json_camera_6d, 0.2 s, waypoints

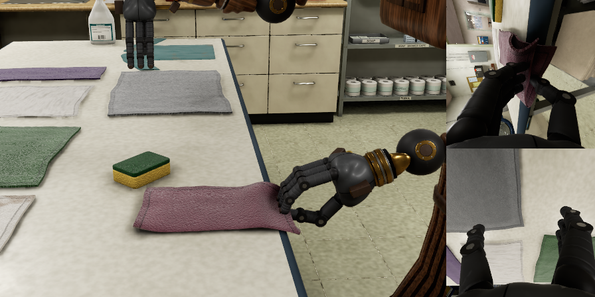R -198 -229 1330, 0 93 37, 8 37 -93, 126, tips 0 -75 145, 23 74 147, 0 74 147, -23 74 147. L 106 89 908, -93 36 9, 37 86 36, 5, tips 0 24 143, 23 3 145, 0 1 145, -23 1 146. Camera 433, -1 -93 -37
{"right": {"position": [-0.198, -0.229, 1.330], "rotation": [0.997, -0.034, 0.074, 0.082, 0.368, -0.926], "gripper": 0.126, "thumb": [0.000, -0.075, 0.145], "index": [0.023, 0.074, 0.147], "middle": [0.000, 0.074, 0.147], "ring": [-0.023, 0.074, 0.147]}, "left": {"position": [0.106, 0.089, 0.908], "rotation": [-0.051, -0.369, 0.928, 0.366, 0.858, 0.361], "gripper": 0.005, "thumb": [0.000, 0.024, 0.143], "index": [0.023, 0.003, 0.145], "middle": [0.000, 0.001, 0.145], "ring": [-0.023, 0.001, 0.146]}}

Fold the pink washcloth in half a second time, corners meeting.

{"right": {"position": [-0.199, -0.227, 1.330], "rotation": [0.997, -0.036, 0.073, 0.081, 0.369, -0.926], "gripper": 0.126, "thumb": [0.000, -0.075, 0.145], "index": [0.023, 0.074, 0.147], "middle": [0.000, 0.074, 0.147], "ring": [-0.023, 0.074, 0.147]}, "left": {"position": [0.110, 0.097, 0.911], "rotation": [-0.051, -0.374, 0.926, 0.398, 0.843, 0.362], "gripper": 0.056, "thumb": [0.000, 0.046, 0.145], "index": [0.023, -0.038, 0.147], "middle": [0.000, -0.038, 0.147], "ring": [-0.023, -0.037, 0.147]}}
